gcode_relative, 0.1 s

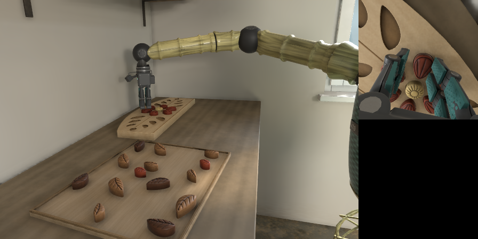R 945 -388 71, 0 1 -100, 45 -89 -1, 42. Base. Camera 466 766 362, 25 -92 -29, -97 -26 -2

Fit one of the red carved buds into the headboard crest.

G91 G1 X-8.5 Y23.3 Z5.2 A-0.2 B0.1 C-0.7 S33.4
